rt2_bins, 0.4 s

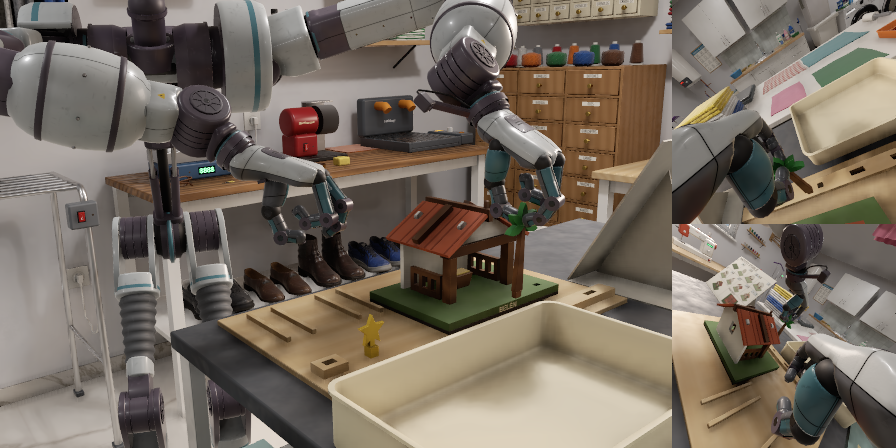R 591 216 133, 14 22 -97, 54 80 26, 14, tips 24 34 133, 26 83 135, 9 54 93. L 714 500 160, 6 2 -100, -87 -48 -6, 0, tips 24 -43 133, 27 -68 135, 9 -54 81. Camera 1518 12 396, -94 24 -24, 26 97 -3

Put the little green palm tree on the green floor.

0 128 128 128 128 128 128 224 128 128 128 128 128 128 128 128 128 82 169 131 128 128 130 255 128 128 128 128 128 128 128 126 127
